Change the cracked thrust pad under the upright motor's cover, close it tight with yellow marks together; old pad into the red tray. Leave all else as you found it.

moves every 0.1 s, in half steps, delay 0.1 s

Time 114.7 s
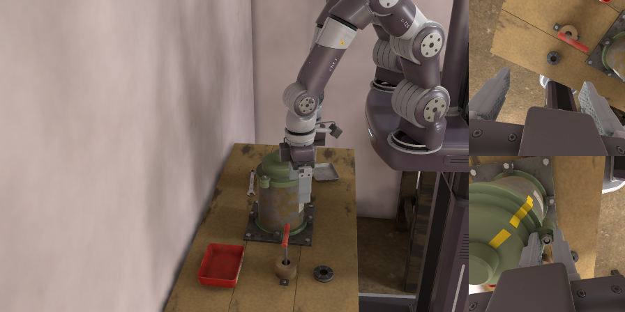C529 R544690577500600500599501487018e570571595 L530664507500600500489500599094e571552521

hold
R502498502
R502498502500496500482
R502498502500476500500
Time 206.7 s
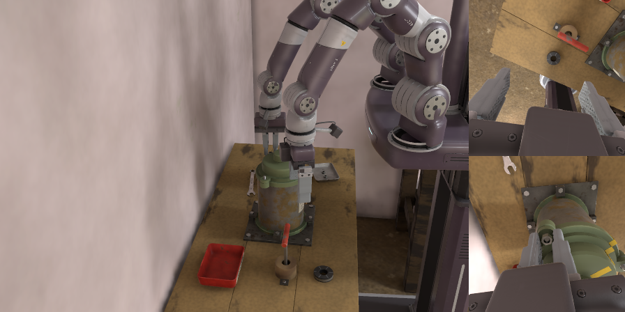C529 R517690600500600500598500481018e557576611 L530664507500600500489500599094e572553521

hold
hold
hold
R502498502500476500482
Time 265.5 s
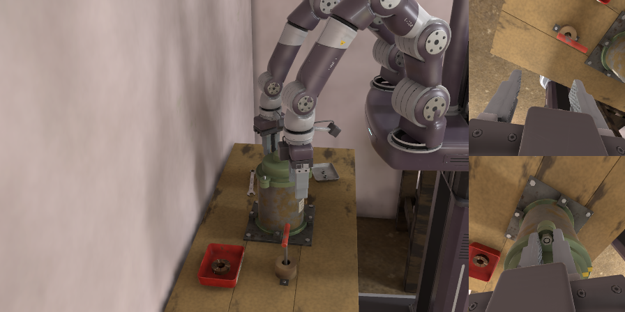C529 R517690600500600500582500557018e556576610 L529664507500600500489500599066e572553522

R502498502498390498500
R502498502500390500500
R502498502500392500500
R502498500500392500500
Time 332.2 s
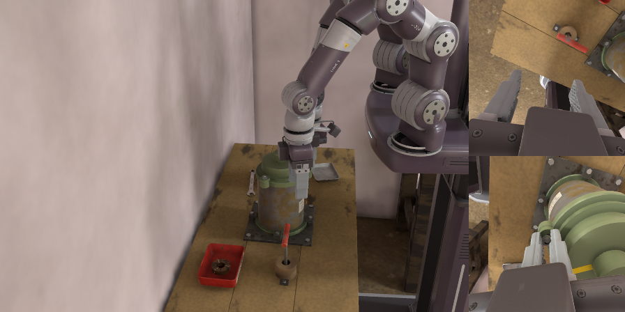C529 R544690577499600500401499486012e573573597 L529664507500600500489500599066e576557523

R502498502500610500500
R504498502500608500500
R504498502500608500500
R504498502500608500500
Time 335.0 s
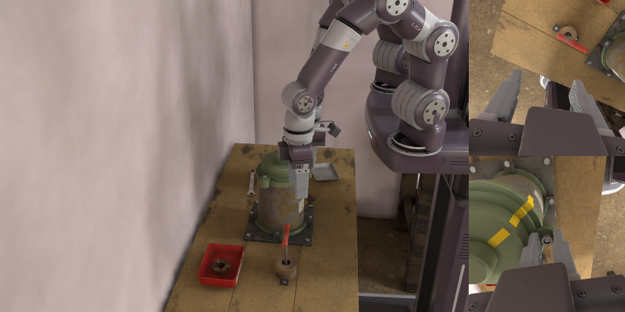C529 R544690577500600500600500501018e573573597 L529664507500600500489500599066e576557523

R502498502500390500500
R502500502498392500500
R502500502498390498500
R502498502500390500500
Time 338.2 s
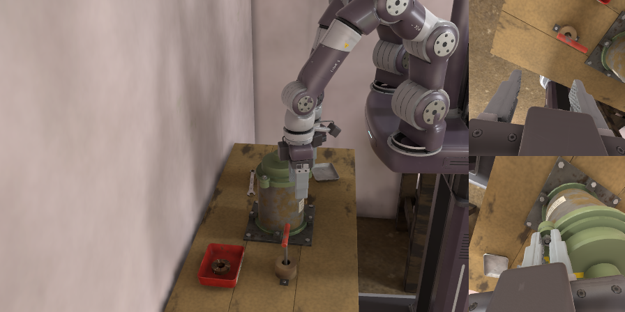C529 R544690577500600500409500459012e573573597 L529664507500600500489500599066e576557523

R502498502500602500500
R502498502500600500500
R502498502500600500500
R504498502500600500500
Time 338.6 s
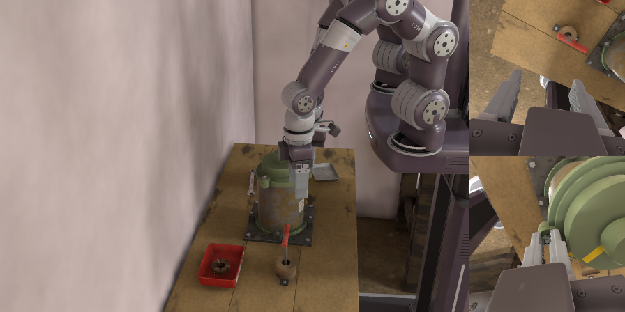C529 R544690577500600500406500535012e572573597 L529664507500600500489500599066e576557523

R504498502500600500500
R504498502500600500500
R504498502500600500500
R504498502500602500500
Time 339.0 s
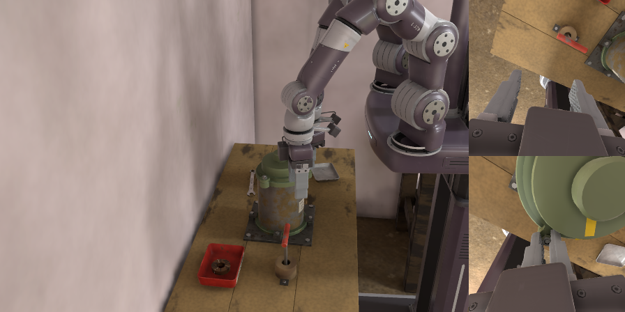C529 R543691577500600500457500590012e572572597 L529664507500600500489500599066e576557523

R504498502500600500500
R504498502500602500500
R504498502500602500500
R504498502500600500500
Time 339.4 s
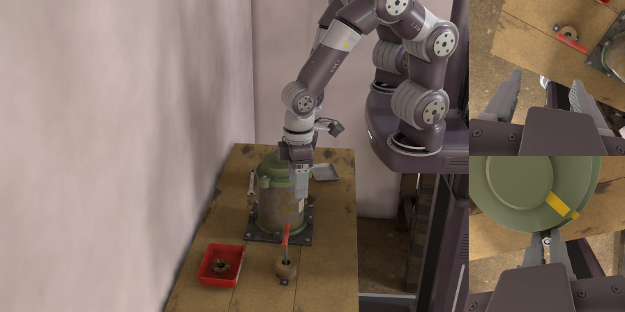C529 R543691577500600500533500594012e572573597 L529664507500600500489500599066e576557523

R504498502500600500500
R504498502500600500500
R504498502500600500500
R504498502500600500500
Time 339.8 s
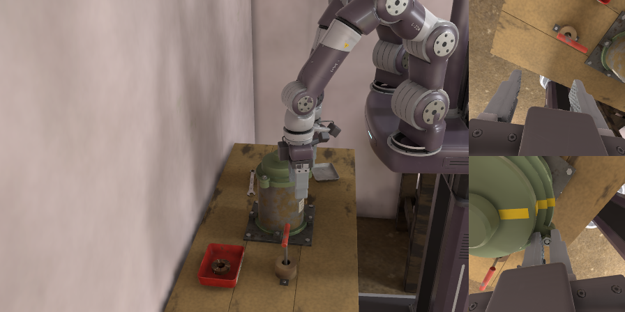C529 R544691577500600500589500545012e572573597 L529664507500600500489500599066e576557523

R504498502500600500500
R504498502500600500500
R502498502500602500500
R502498502500594500500
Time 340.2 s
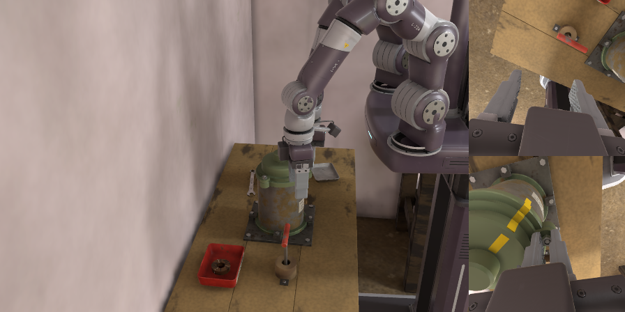C529 R544691577500600500595500470012e572573597 L529664507500600500489500599066e576557523

R502498502500556502500
R502498502500520502500
hold
hold
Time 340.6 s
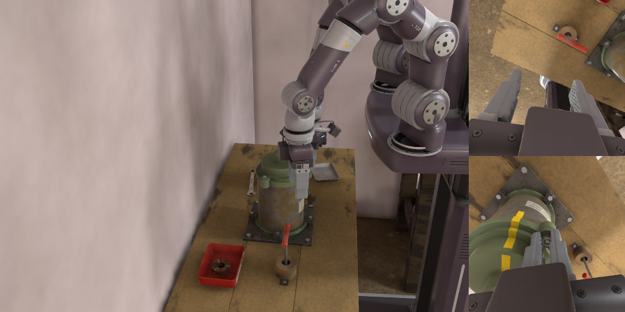C529 R544691577500600500573500431012e572573597 L529664507500600500489500599066e576557523

R502498502500476500510
R502498502500450500506
R502498502500422500500
R502500502500402500500
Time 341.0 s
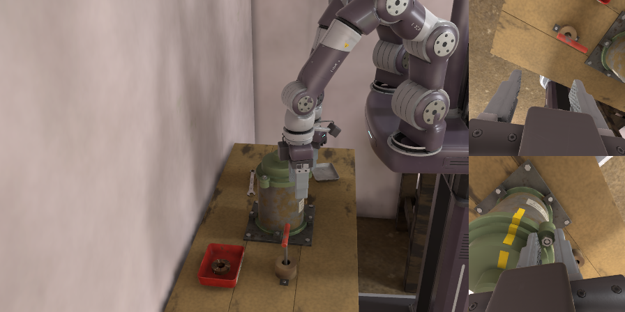C529 R544690577500600500584500446018e572572597 L529664507500600500489500599066e576557523

R502498502500392500500
R502498502500390500500
R502498502498392500500
R502500502498390498500
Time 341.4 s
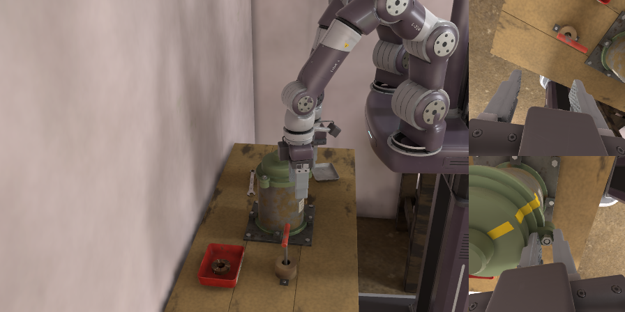C529 R544691577500600500598500521018e572572597 L529664507500600500489500599066e576557523

R502500502500392500500
R502498502500390500500
R502498502500390500500
R502498500500390500500
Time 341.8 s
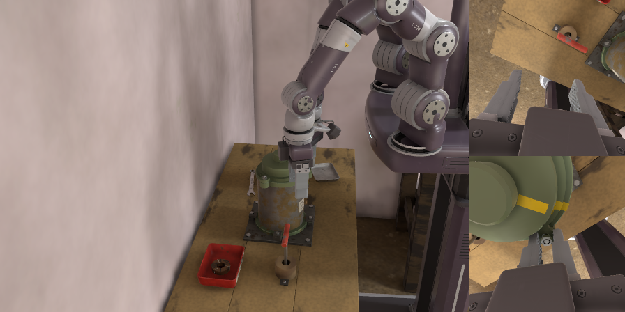C529 R544691577500600500549500587018e572573597 L529664507500600500489500599066e576557523

R502498502500392500500
R502498502498392500500
R502498502498390500500
R502500502500390500500
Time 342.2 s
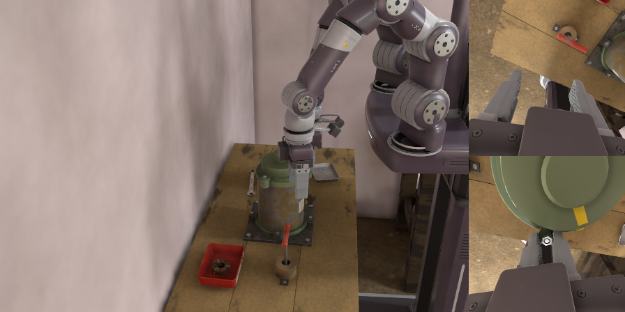C529 R544691577500600500469500595018e572572597 L529664507500600500489500599066e576557523

R502500502500390500500
R502498502500390500500
R502498502500392500500
R502498502500392500500
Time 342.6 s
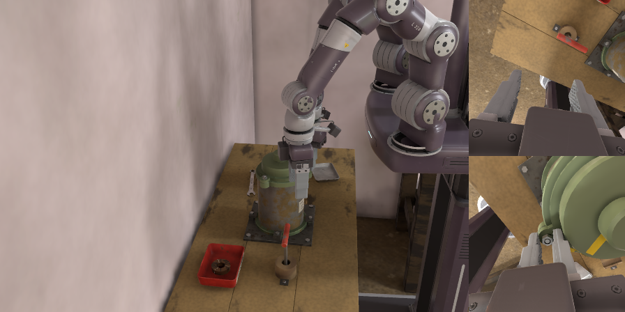C529 R544691577500600500408500540018e572573597 L529664507500600500489500599066e576557523

R502498502500390500500
R502498502498390500500
R502498502498392500500
R502500502500390500500
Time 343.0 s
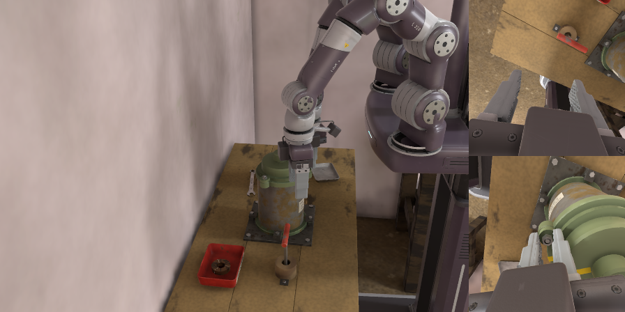C529 R544691577500600500409500459018e572573597 L529664507500600500489500599066e576557523

R502500502500390500500
R502498502498398500500
R502498502498438500500
hold
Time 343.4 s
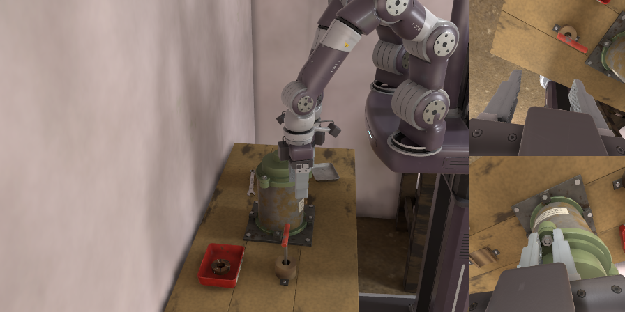C529 R544691577501600500467500405018e572573597 L529664507500600500489500599066e576557523

R502498502500498502500
hold
R502498502500500500500
hold
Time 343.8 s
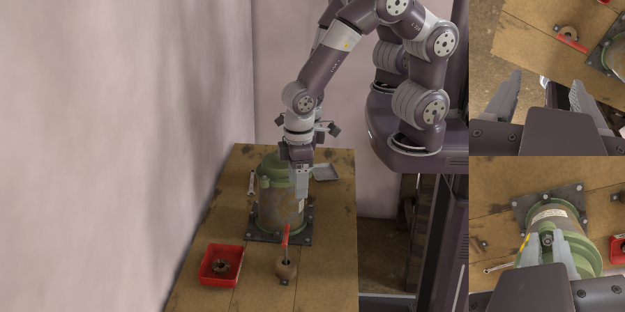C529 R544691577500600500477500403018e572572597 L529664507500600500489500599066e576557523

hold
R502500502500524500482
R502500502500550500500
R502498502500574500500
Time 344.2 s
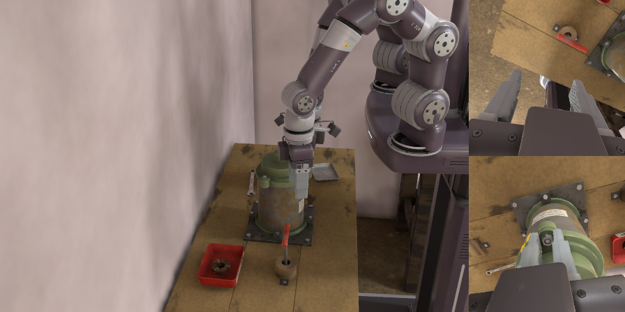C529 R544691577500600500469500405018e572573597 L529664507500600500489500599066e576557523

R502498502500592500500
R502498502500600500500
R502498502500600502500
R502498502502600500500
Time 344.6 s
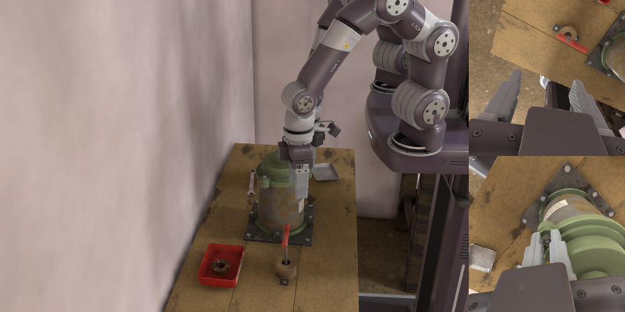C529 R544691577500600499418500443012e572573597 L529664507500600500489500599066e576557523

R504498502500600500500
R504498502500600500500
R502498502500602500500
R504498502500602500500
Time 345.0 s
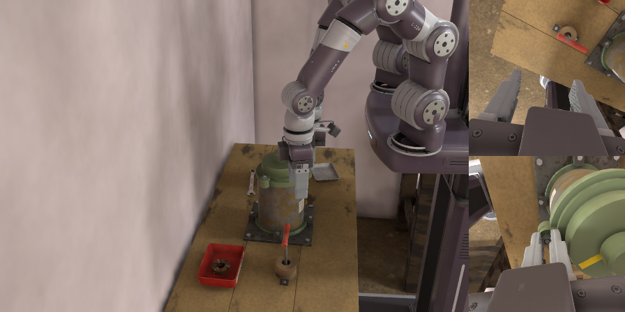C529 R544691577500600500401500516012e572573597 L529664507500600500489500599066e576557523

R504498502500600500500
R504498502500602500500
R504498502500602500500
R504498502500602500500
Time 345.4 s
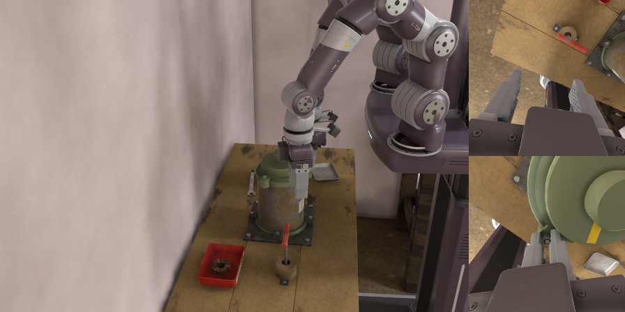C529 R544691577500600500441500581012e572572597 L529664507500600500489500599066e576557523

R502498502500602500500
R502498502500602500500
R502498502500600500500
R504498502500600500500
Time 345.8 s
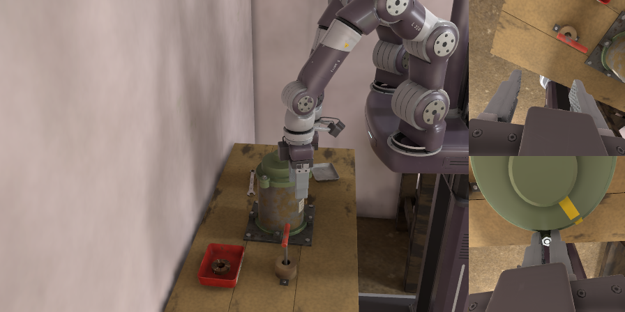C529 R544691577500600500514500599012e572573597 L529664507500600500489500599066e576557523

R504498502500600500500
R504498502500602500500
R504498502500602500500
R504498502500600500500
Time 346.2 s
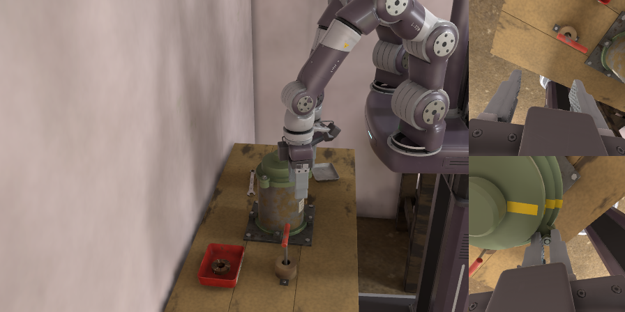C529 R544691577500600500580500561012e572573596 L529664507500600500489500599066e576557523

R504498502500600500500
R504498502500600500500
R504498502500602500500
R504498502500602500500
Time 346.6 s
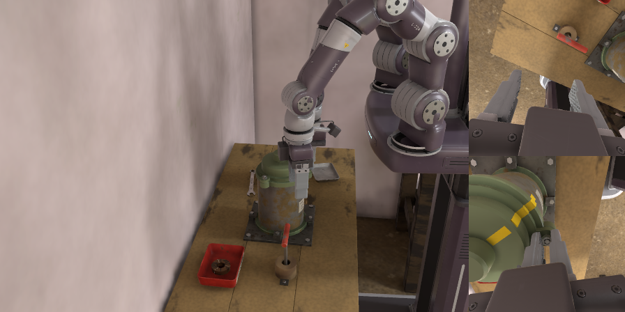C529 R544691577500600500599500489012e572573596 L529664507500600500489500599066e576557523

R504498502500594500500
R504498502500558500500
hold
hold
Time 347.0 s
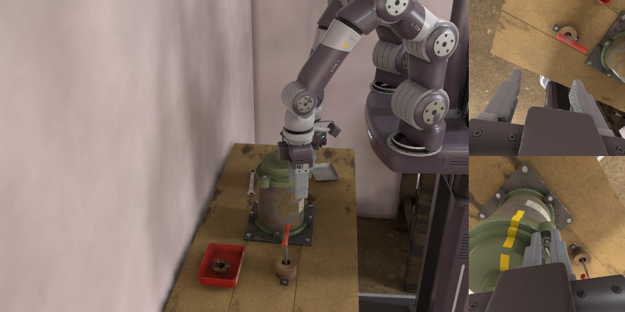C529 R544691577500600500573500432012e572573596 L529664507500600500489500599066e576557523

R504498502500500500500
hold
hold
R504498502500476500510
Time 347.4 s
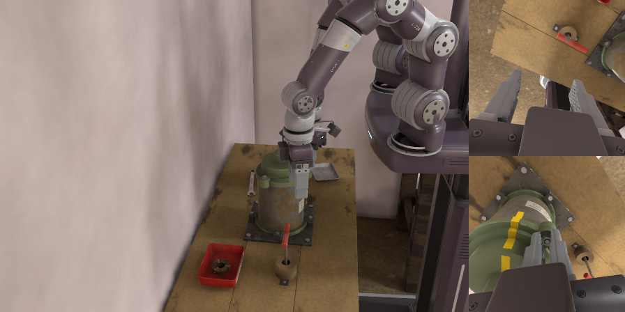C529 R544691577500600500572500430012e572573596 L529664507500600500489500599066e576557523

R504498502500448500506
R502498502500420500500
R500500502500400500500
R500498502500394500500
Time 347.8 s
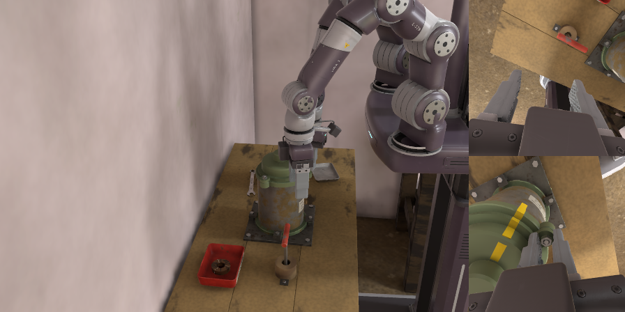C529 R544691577500600500595500470018e572572596 L529664507500600500489500599066e576557523

R502498502500392498500
R502498502500390498500
R502498502498392500500
R502498502498390500500
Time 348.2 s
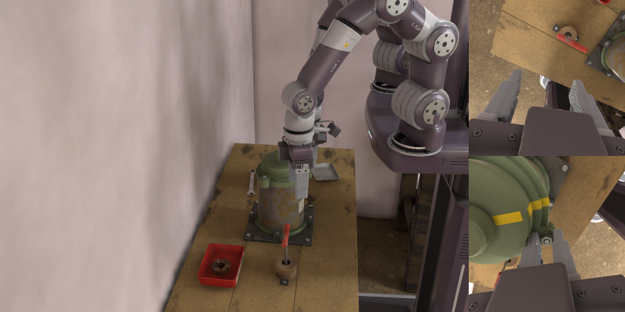C529 R544691577500600500587500550018e572573596 L529664507500600500489500599066e576557523

R502500502500390500500
R502500502500392500500
R502498502500392500500
R502498502500392500500
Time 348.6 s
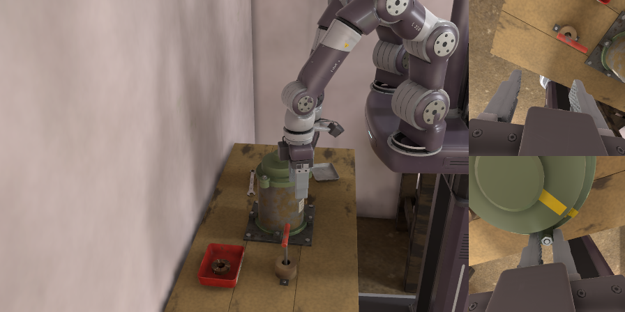C529 R544691577500600500521500598018e572573596 L529664507500600500489500599066e576557523

R502498502500390500500
R502498502500390500500
R502498502500390500500
R502500502500392500500
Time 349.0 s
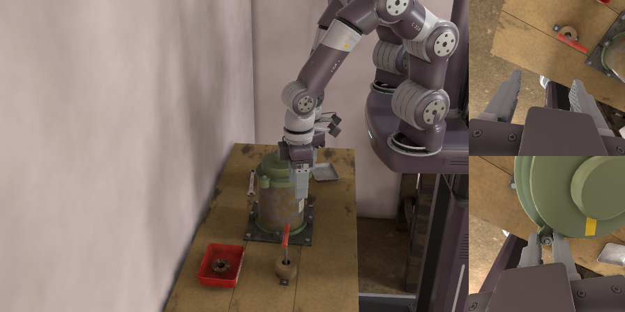C529 R544691577500600500441500581018e572572596 L529664507500600500489500599066e576557523

R502500502500392500500
R502498502500392500500
R502498502500390500500
R502498502500390500500
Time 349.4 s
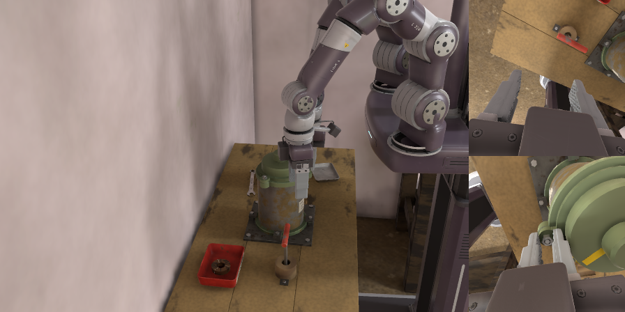C529 R544691577500600500401500511018e572572596 L529664507500600500489500599066e576557523

R502498502500390500500
R502498502500390500500
R502498502500390500500
R502498502500390500500
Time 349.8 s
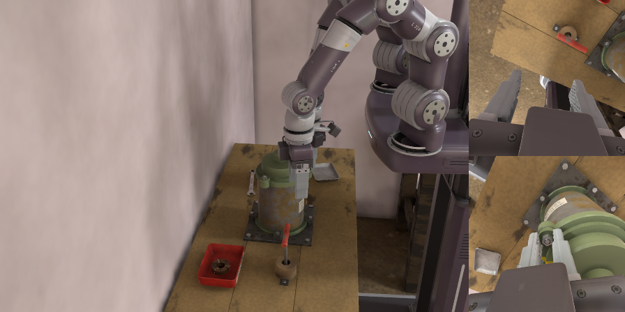C529 R544691577500600500426500433018e572572596 L529664507500600500489500599066e576557523

R504498502500398500500
R504500502498438500500
R502500502498480500500
hold
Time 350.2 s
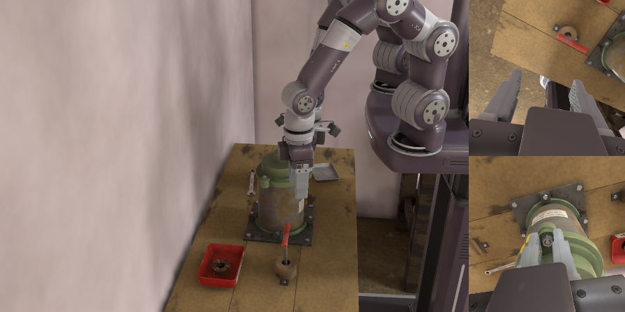C529 R544691577500600500476500403018e572572596 L529664507500600500489500599066e576557523

R500498500500500500500
hold
R502498502
R504498502500504500482
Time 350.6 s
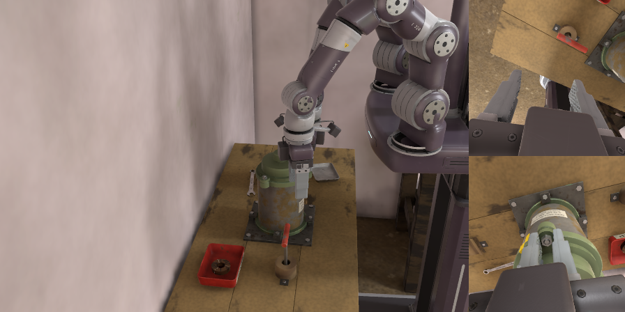C529 R544691577500600500476500403018e571573596 L529664507500600500489500599066e576557523

R502498502500524500500
R502498502500548500500
R502498502500576500500
R502498502500598500500
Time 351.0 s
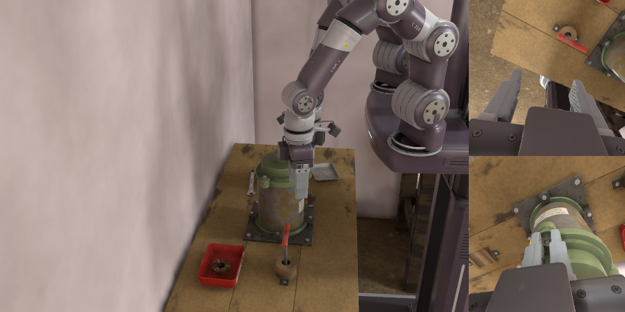C529 R544691577500600500452500412013e571572596 L529664507500600500489500599066e576557523

R502498502500608500500
R502498502502608500500
R502498502502610500500
R502498502500610500500
